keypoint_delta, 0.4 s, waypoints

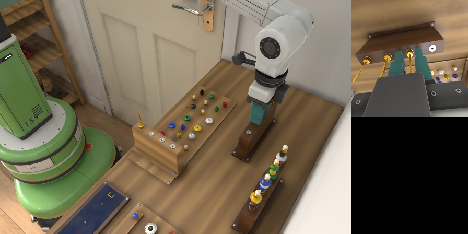R 195 576 514, -1 100 0, -60 0 -80, 22. Base. Camera 688, -2 75 67, 100 3 0

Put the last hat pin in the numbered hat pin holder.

R478418499500500500500499500
